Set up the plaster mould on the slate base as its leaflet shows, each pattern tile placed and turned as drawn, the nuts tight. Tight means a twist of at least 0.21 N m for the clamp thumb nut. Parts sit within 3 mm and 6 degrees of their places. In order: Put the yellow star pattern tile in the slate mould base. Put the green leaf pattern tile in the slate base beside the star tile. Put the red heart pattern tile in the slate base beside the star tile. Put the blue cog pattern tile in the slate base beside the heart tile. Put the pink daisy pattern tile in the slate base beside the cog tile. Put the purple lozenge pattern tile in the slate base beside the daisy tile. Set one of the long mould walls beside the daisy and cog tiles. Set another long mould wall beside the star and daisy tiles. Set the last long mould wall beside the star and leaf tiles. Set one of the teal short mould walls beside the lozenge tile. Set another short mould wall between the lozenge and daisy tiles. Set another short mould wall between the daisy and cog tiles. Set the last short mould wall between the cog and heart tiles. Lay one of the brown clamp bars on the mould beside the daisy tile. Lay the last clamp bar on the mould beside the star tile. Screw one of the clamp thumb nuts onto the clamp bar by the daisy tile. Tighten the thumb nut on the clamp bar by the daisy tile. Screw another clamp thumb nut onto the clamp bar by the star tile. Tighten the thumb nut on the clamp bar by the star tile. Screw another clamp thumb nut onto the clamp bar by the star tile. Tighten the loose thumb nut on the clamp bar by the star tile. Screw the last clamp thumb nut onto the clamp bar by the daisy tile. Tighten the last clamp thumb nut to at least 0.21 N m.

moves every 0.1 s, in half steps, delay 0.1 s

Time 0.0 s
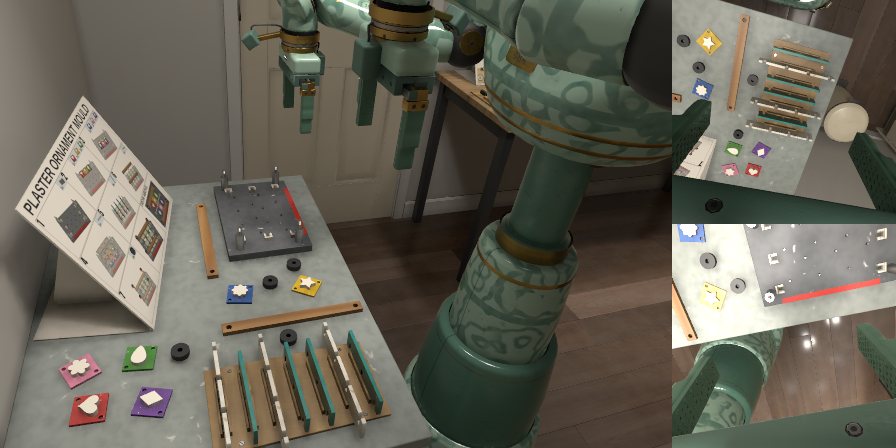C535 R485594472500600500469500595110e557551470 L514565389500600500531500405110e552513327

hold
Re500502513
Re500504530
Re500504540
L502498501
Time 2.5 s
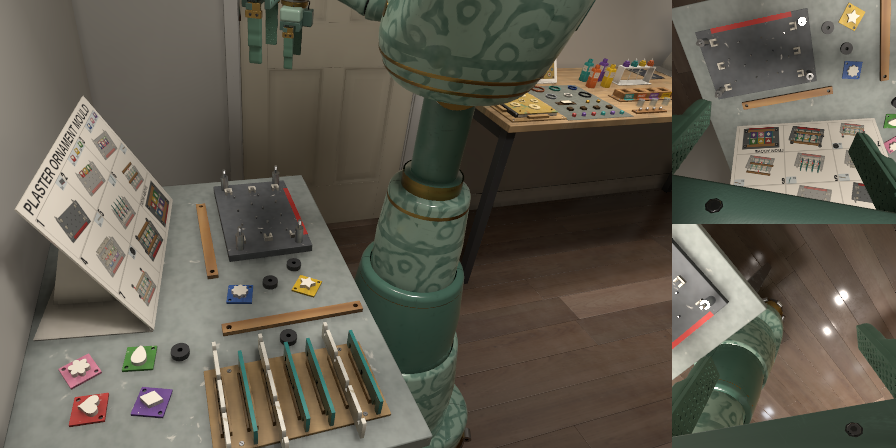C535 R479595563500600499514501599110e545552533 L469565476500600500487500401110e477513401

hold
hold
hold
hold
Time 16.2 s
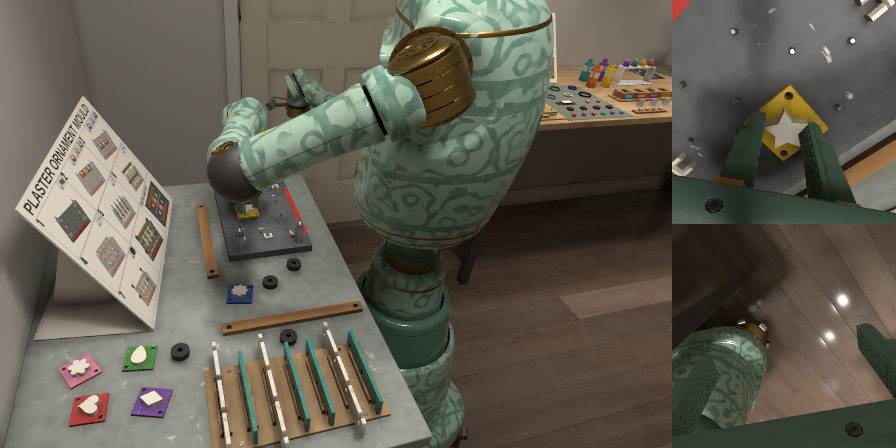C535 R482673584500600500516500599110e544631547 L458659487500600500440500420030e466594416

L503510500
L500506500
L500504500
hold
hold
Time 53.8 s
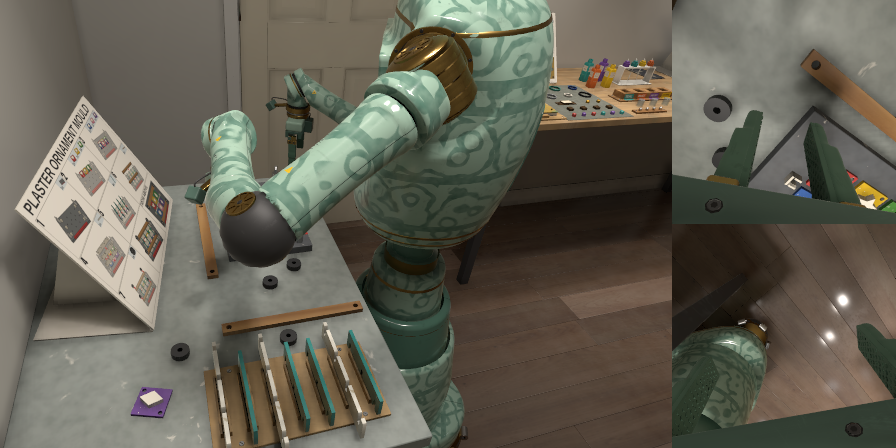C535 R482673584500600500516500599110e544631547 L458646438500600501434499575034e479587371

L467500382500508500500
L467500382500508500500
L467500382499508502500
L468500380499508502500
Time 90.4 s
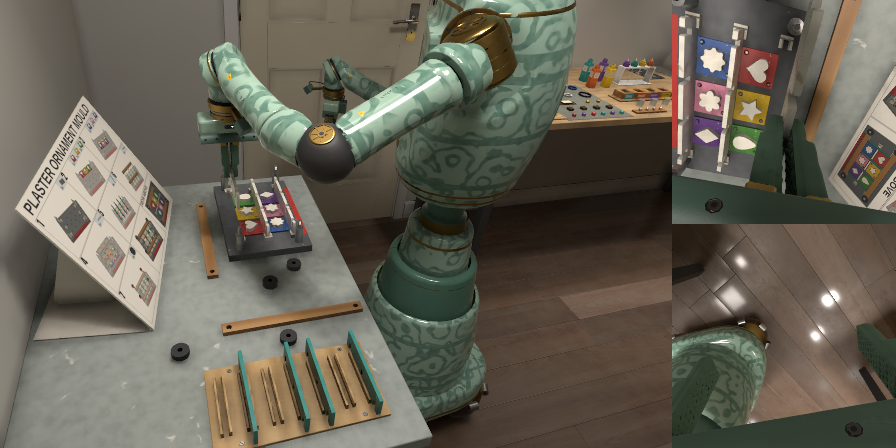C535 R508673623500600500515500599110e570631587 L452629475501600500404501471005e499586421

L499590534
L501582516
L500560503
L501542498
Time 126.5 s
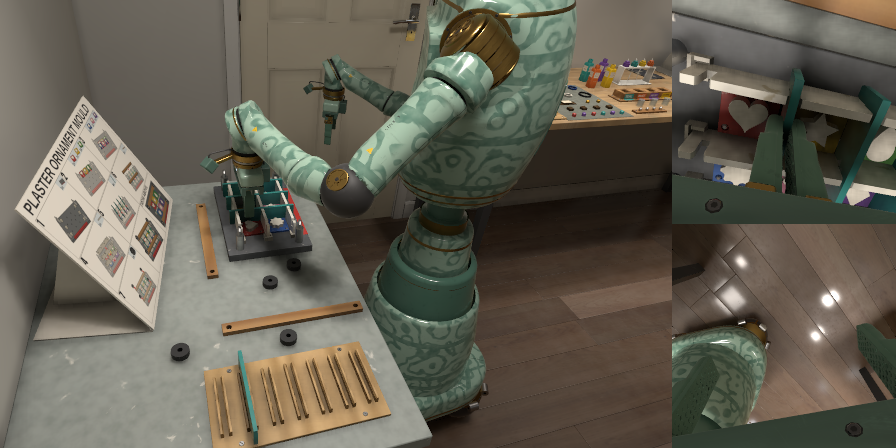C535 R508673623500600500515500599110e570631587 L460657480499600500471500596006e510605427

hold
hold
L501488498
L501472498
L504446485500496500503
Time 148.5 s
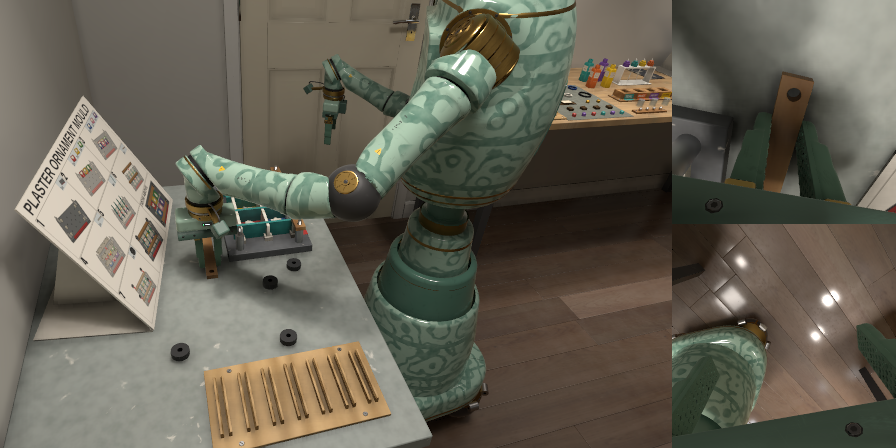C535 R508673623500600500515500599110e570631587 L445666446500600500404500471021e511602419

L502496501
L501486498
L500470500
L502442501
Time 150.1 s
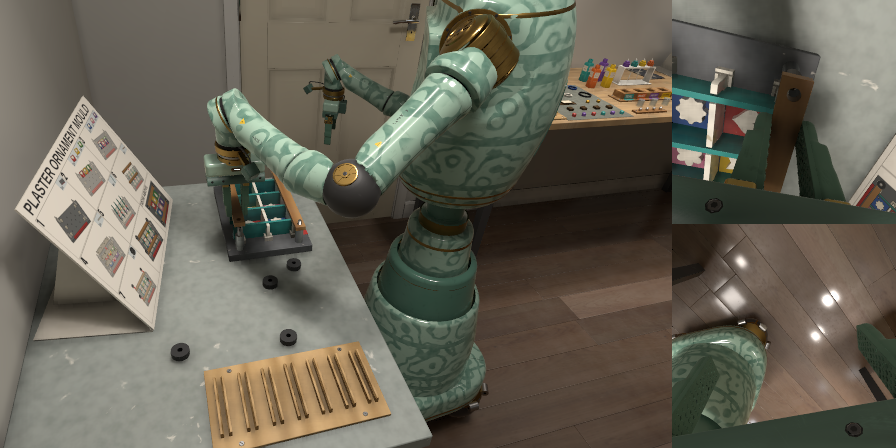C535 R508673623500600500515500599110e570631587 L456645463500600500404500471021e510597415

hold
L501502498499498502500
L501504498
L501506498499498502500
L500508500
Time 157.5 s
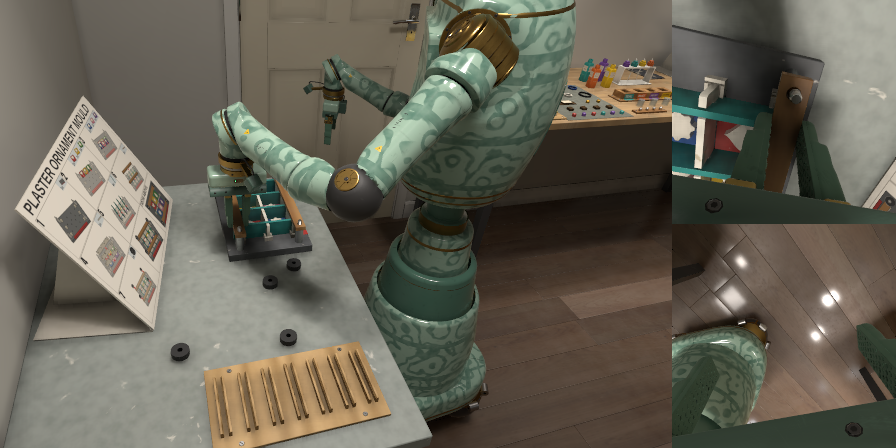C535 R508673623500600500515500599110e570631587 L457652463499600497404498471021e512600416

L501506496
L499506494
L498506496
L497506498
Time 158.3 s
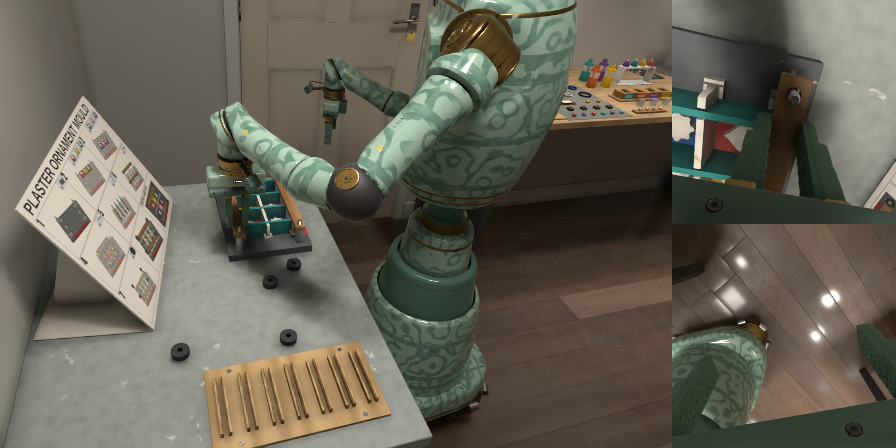C535 R508673623500600500515500599110e570631587 L456652463500600497404499471021e511600416

L500502500
hold
L501504498500498500500
hold
L500506500
L500508500
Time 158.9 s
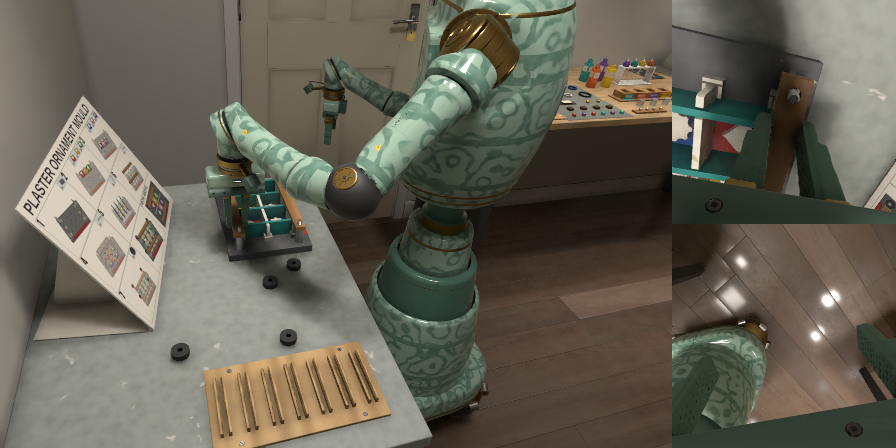C535 R508673623500600500515500599110e570631587 L456652463500600496404499471021e511600417

L501508498498500499500
hold
L501506498497500500500
hold
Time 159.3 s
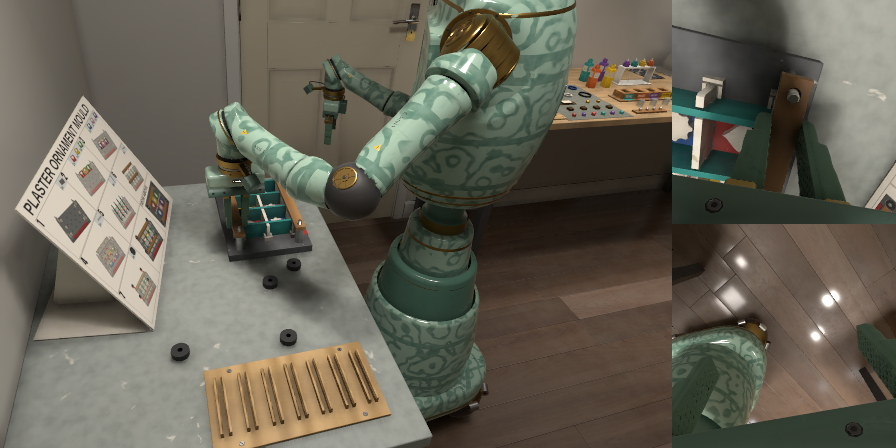C535 R508673623500600500515500599110e570631587 L456652463500600496404499471021e511600417

hold
L501504498
hold
L501506498
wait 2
L502504497
L501504496
L500506497
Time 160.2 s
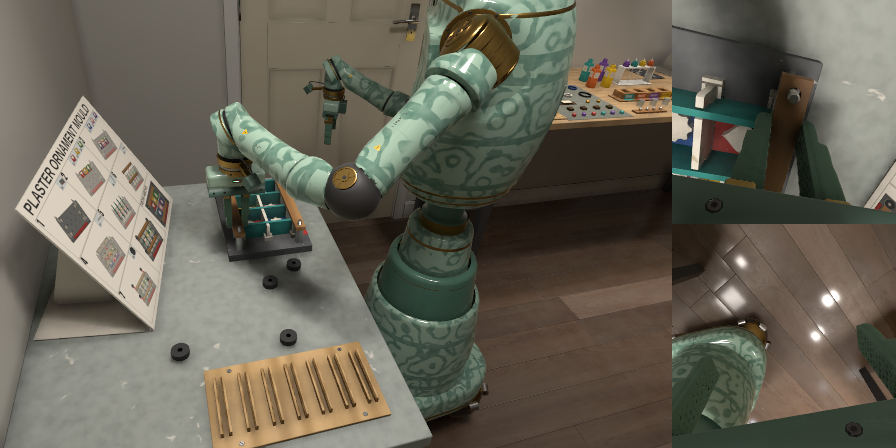C535 R508673623500600500515500599110e570631587 L456652463499600496404498471021e511600417

L498506499
hold
L500504500
hold
L502506501
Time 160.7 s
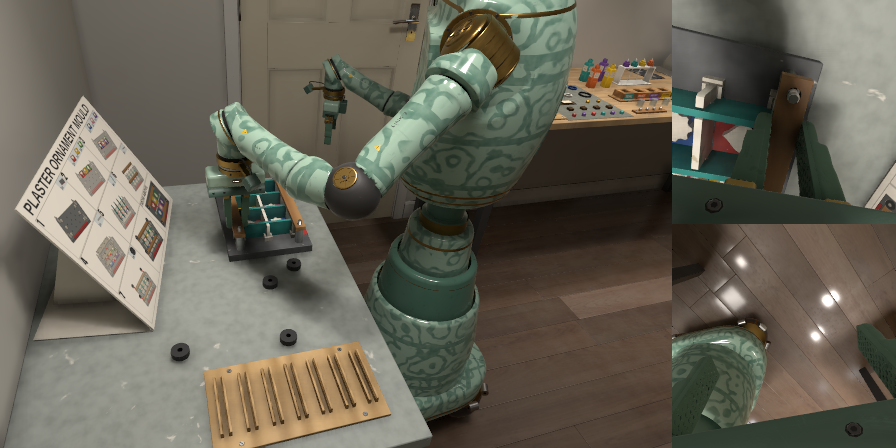C535 R508673623500600500515500599110e570631587 L456652463500600496404499471021e511600417

L502506501498500499500
L504504501
hold
L506506499
L504506498
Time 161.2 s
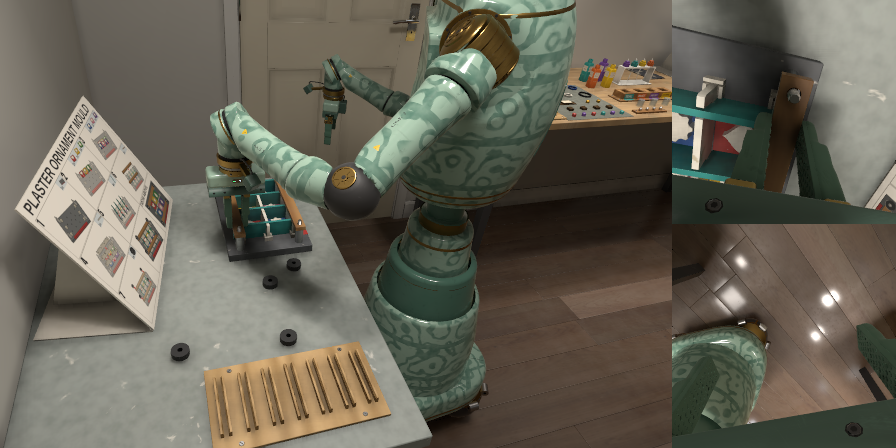C535 R508673623500600500515500599110e570631587 L456652463500600495404499471021e511600417

L504506495
hold
L502504494
L498504493
L498506493
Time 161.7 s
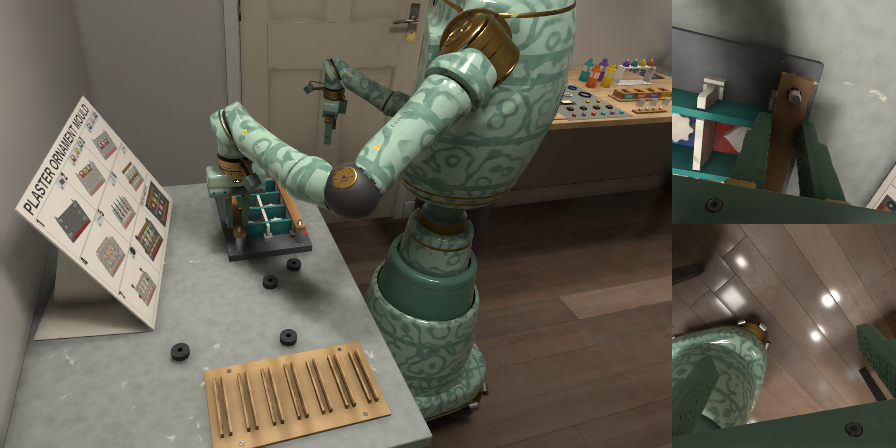C535 R508673623500600500515500599110e570631587 L457652463500600496404499471021e511599417

L495506494
L494506495
L492504497
hold
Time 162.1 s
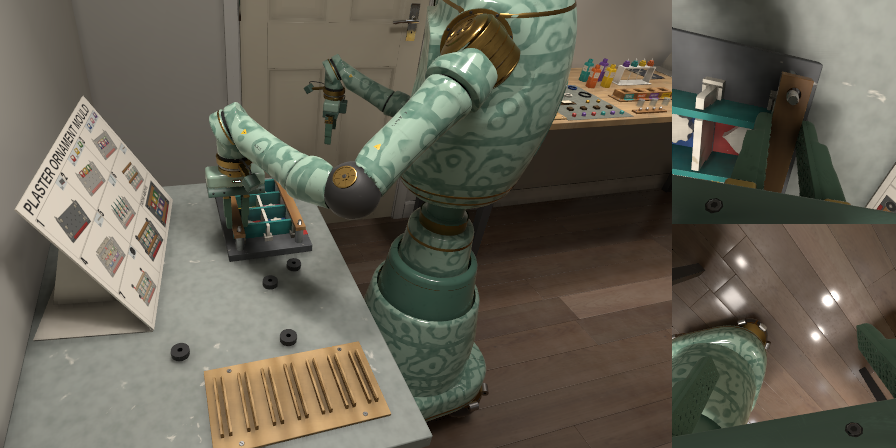C535 R508673623500600500515500599110e570631587 L456652462501600496404499471021e510599417

L492506497
L492506501
hold
L496504502
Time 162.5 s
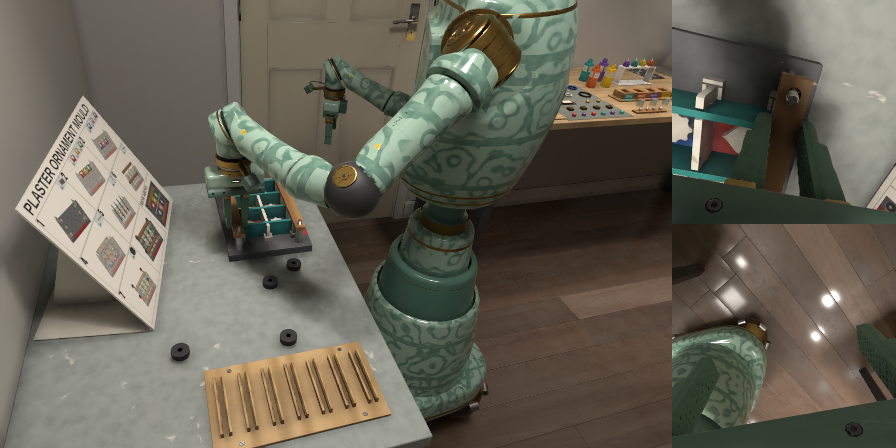C535 R509672623500600500515500599110e570631587 L456652462501600495404500471021e510599418

L499504502
L503504500
L506504499499498502500
L507504498
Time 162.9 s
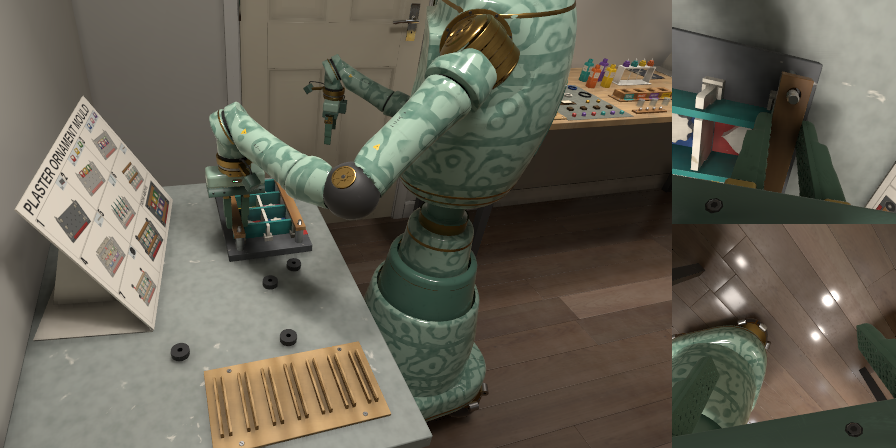C535 R508673623500600500515500599110e570631587 L456652462500600495404499471021e510599417

hold
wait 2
L501506498
L504506498
L507506498
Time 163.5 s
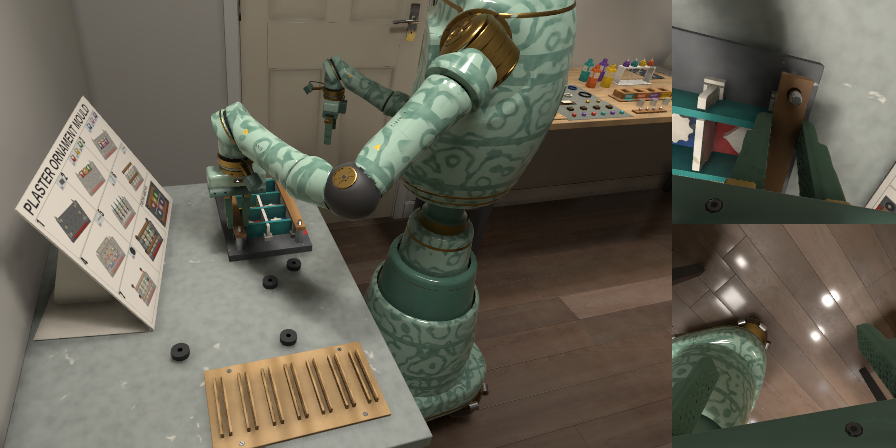C535 R508673623500600500515500599110e570631587 L457652463500600495405498470021e511599417

L508506499
hold
L511506499
L512506497
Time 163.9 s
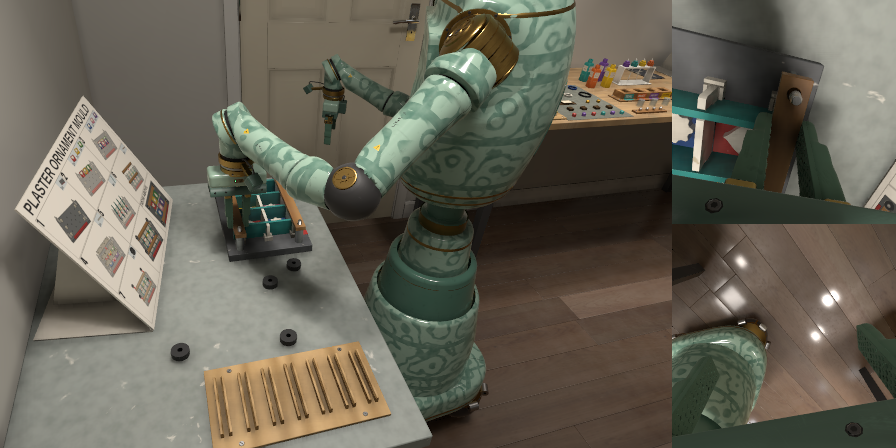C535 R508673623500600500515500599110e570631587 L457652463499600495405497470021e511599417

hold
L501498498500500500500
hold
hold
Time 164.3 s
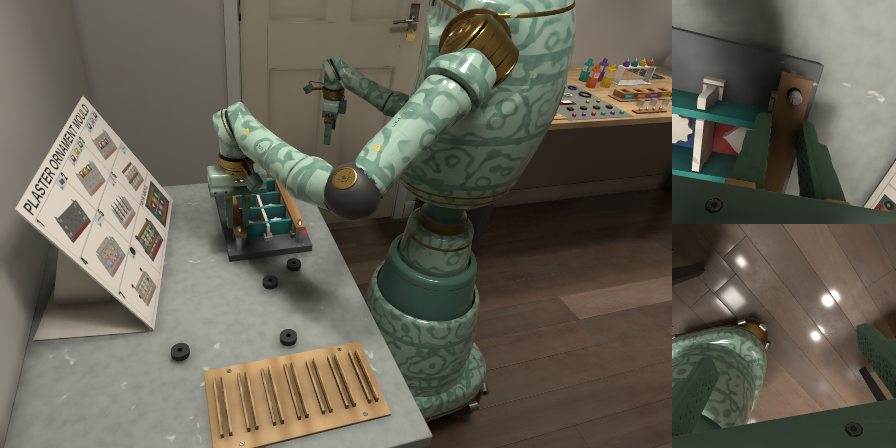C535 R508673623500600500515500599110e570631587 L457652463499600495405497470021e511599416

hold
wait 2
L503498500502500501500
hold
L503498500501500498511
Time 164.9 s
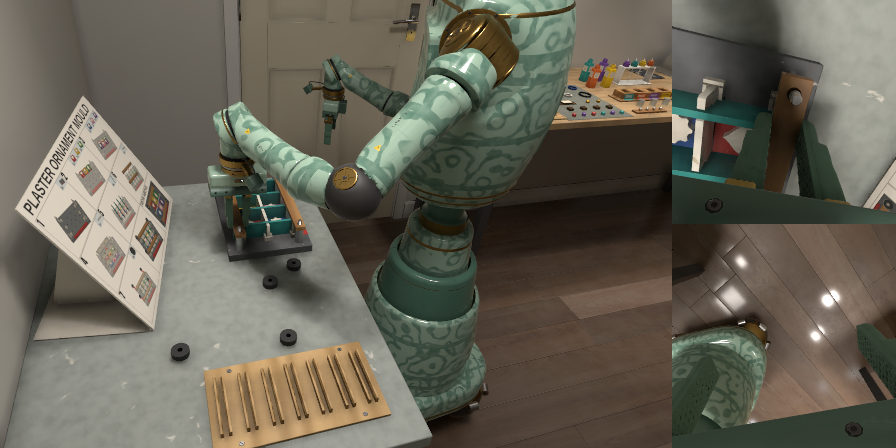C535 R508673623500600500515500599110e570631587 L457652463498600495405496470021e511599416

hold
hold
hold
L500496500
L500484500
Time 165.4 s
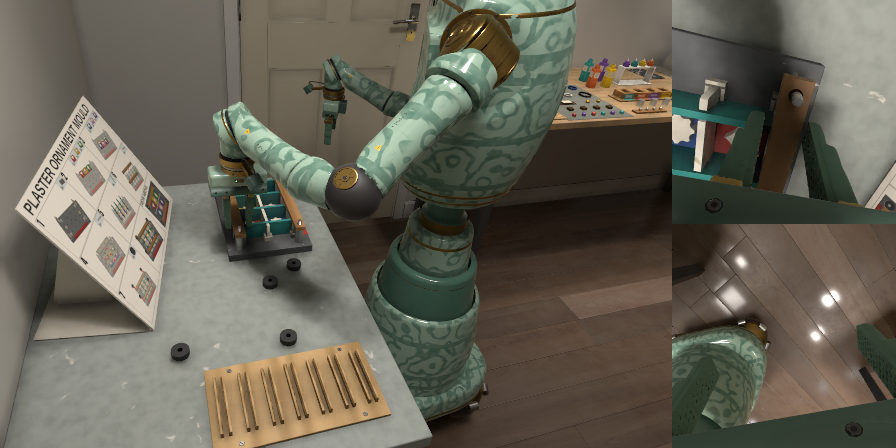C535 R508673623500600500515500599110e570631587 L457652462499600495405497470032e511599416

L504468498502496501510
L521456489502484501500
L545456477500464500500
L566472467500438500500
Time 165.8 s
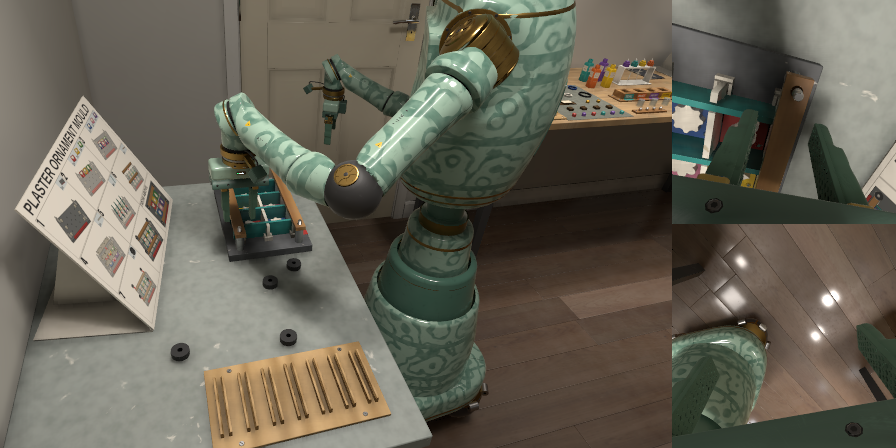C535 R508673623500600500515500599110e570631587 L459646462498600496406497465042e511596413

L578490461502416501500
L587502458503406500500
L586508460504404501500e562470439
L575528464504406501500e560480451
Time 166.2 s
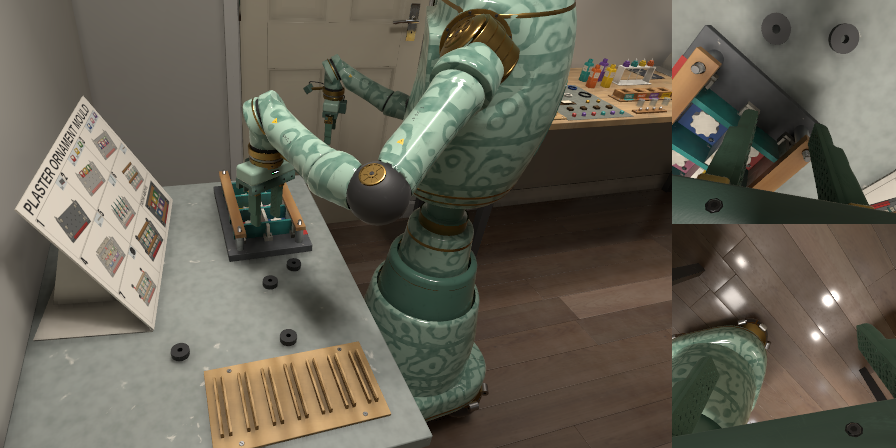C535 R508673623500600500515500599110e570631587 L474643454499600496439496420042e520589399

L559550472504412498500
L539560482504428498500
L519558492503450500500
L508546496503474500500
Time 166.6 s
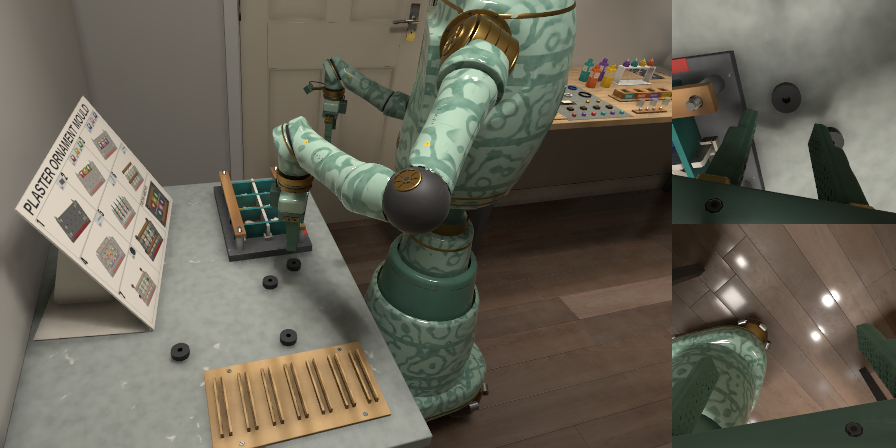C535 R508673623500600500515500599110e570631587 L487652448500600499499499400042e531587392

L503530500
L500514500500498500500
hold
hold
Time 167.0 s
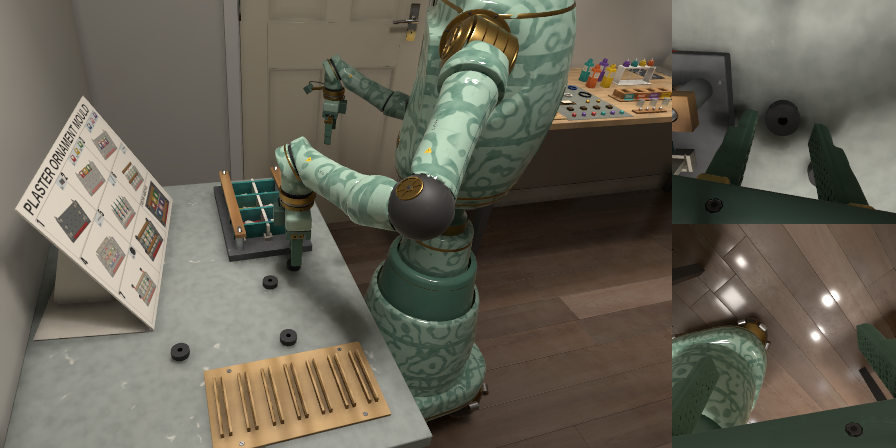C535 R508673623500600500515500599110e570631587 L488659448500600500512500401042e533589393

hold
hold
L500506500
L500514500
L500524500
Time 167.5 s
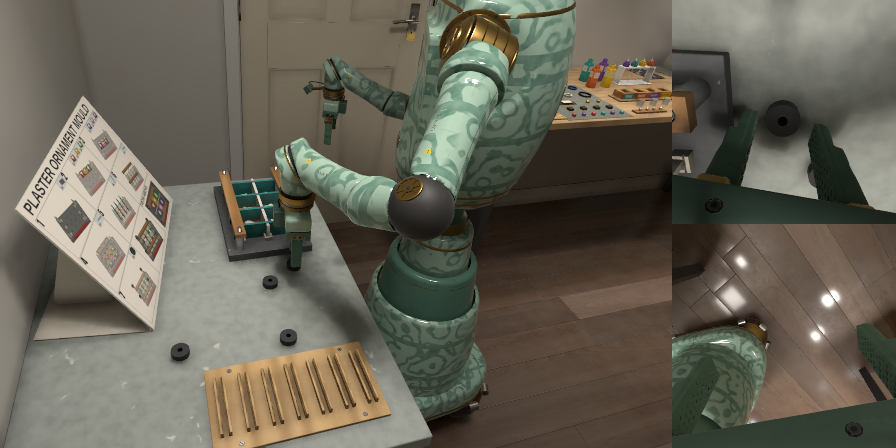C535 R508673623500600500515500599110e570631587 L488660448500600500512500401042e533590393

L499526502
L499520502
L500514500
L500506500
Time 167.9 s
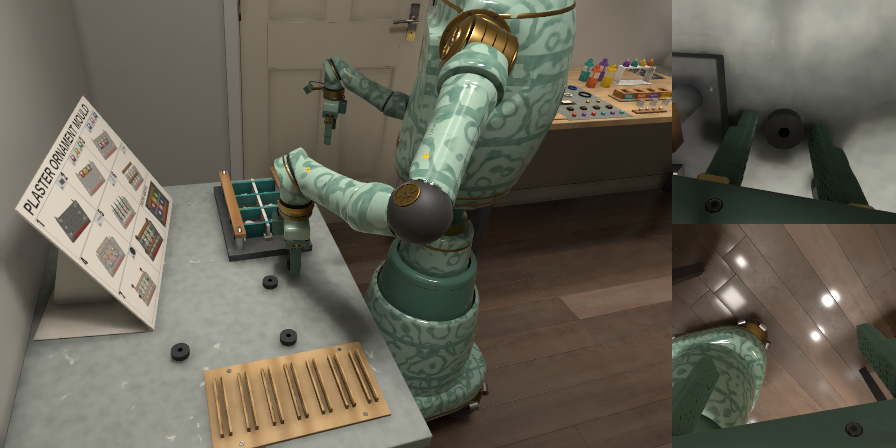C535 R508673623500600500515500599110e570631587 L488665448500600500512500401042e533592394

L500500500500500500460
L500498500500500500460
L500500500500500500460
hold
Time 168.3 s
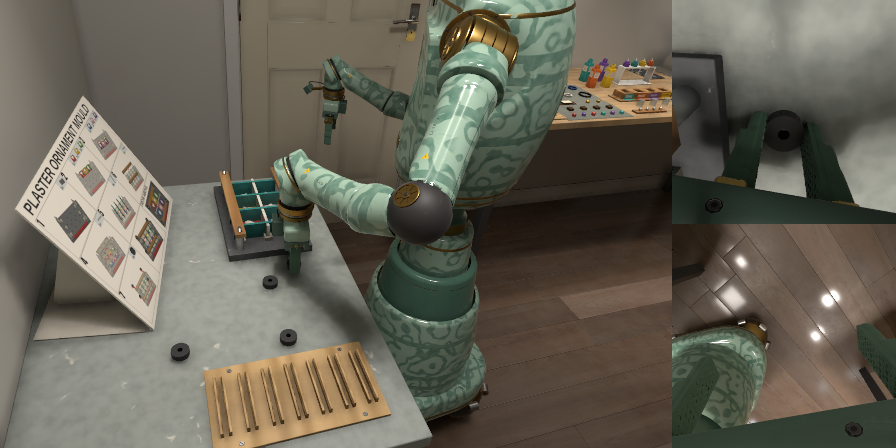C535 R508673623500600500515500599110e570631587 L487666448500600500512500401028e533593394

L500496500
L500482500
L500464500500494500500
L502432504500470500500
L500408510500444500500
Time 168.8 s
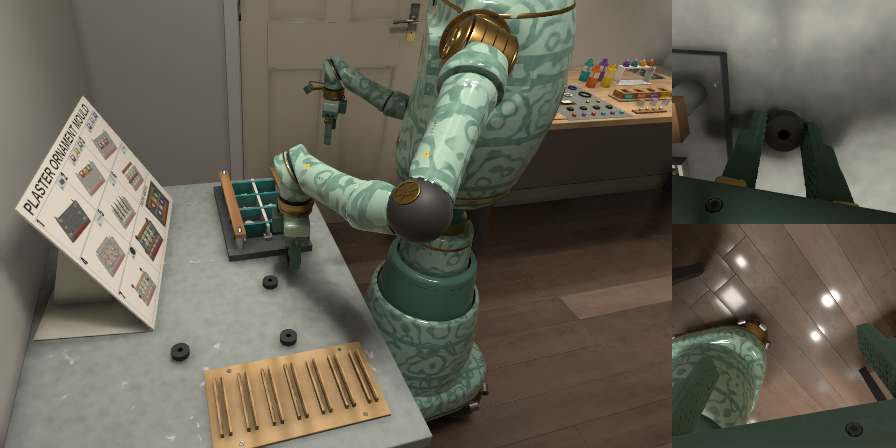C535 R508673623500600500515500599110e570631587 L487662448500600500513500401028e533591393

L498406529500434500500
L498420549498432499500
L498458562498442499500
L498494562500458500500
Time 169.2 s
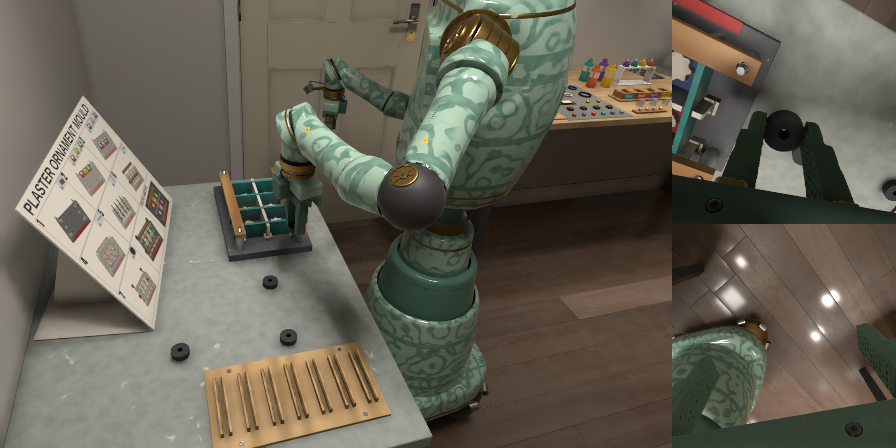C535 R508673623500600500515500599110e570631587 L487643454499600500556500417028e527585393

L498514542500476500500
L499518517
L502512504
hold
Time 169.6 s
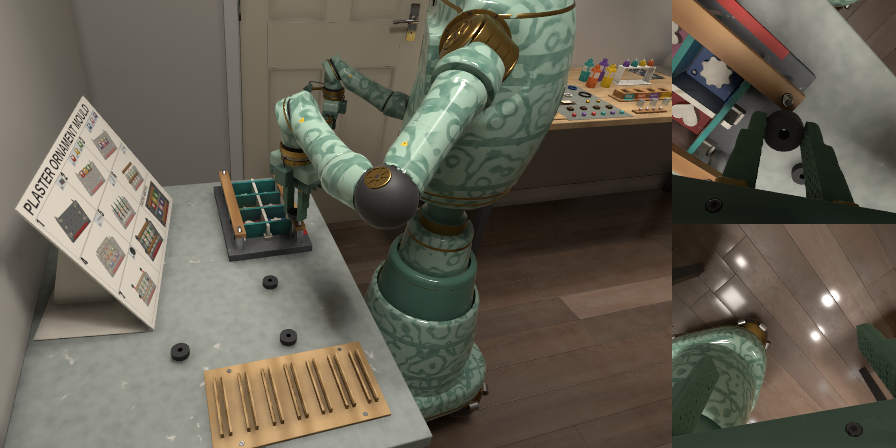C535 R508673623500600500515500599110e570631587 L487644463500600500572500430028e522590399

L500500500
hold
hold
L508500506
L514500511
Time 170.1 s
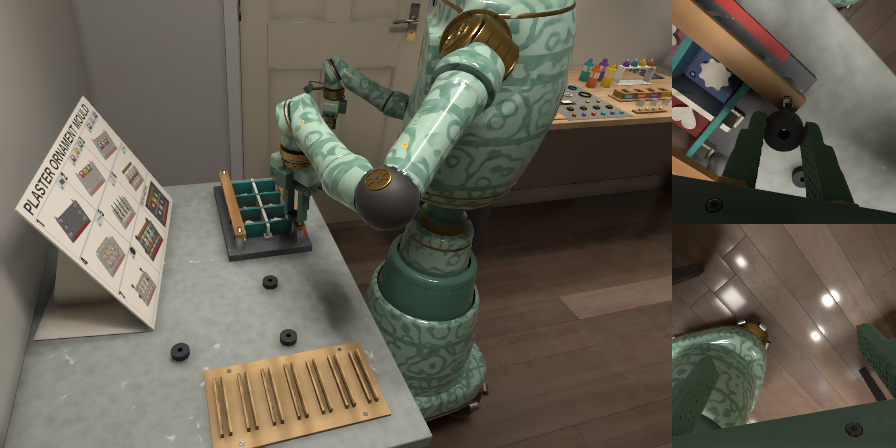C535 R508673623500600500515500599110e570631587 L487645463500600500572500430028e522591399

L513502510
L508504509
L505506504
L502508501
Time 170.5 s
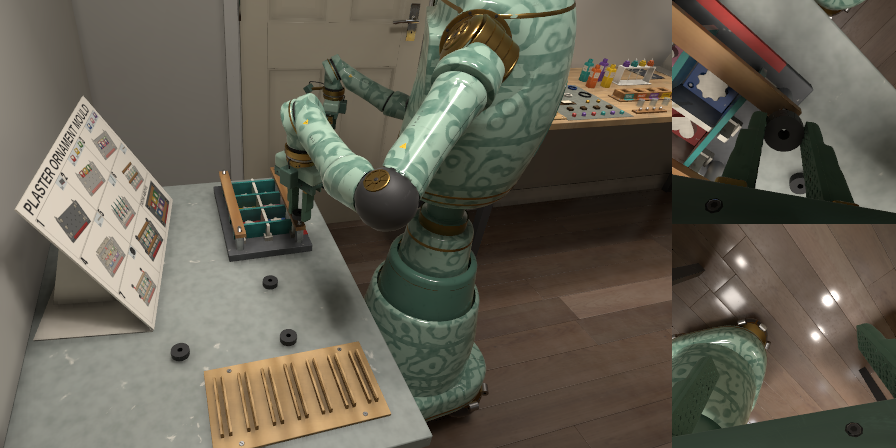C535 R508673623500600500515500599110e570631587 L489646465500600500572500430028e522592400

L502508501
L502508501
L500508500
L500508500
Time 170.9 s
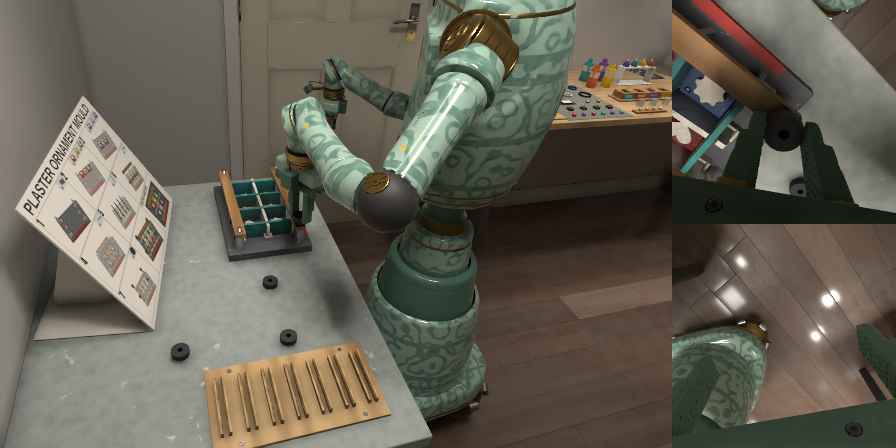C535 R508673623500600500515500599110e570631587 L489647465500600500572500430028e522593400

hold
hold
hold
L501504498500548500500e509508502
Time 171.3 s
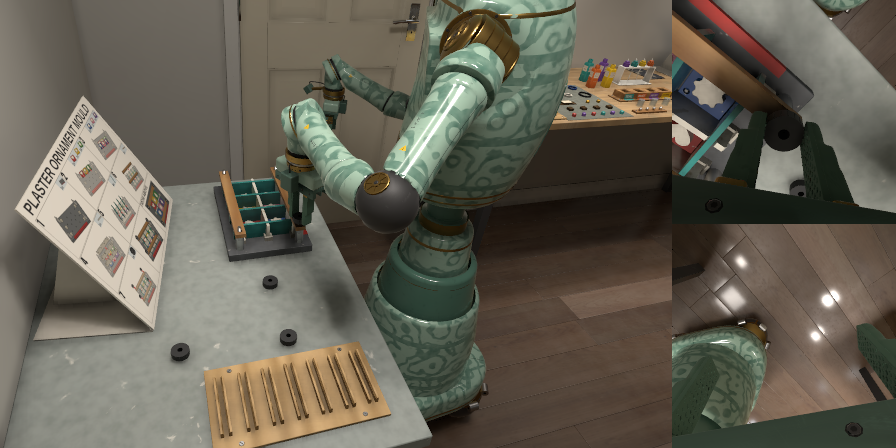C535 R508673623500600500515500599110e570631587 L489648465500600500571500430028e522593401

L501504498500598500500
L500504500501616498500
L500504500501616498500
L500504500502618501500e504508501
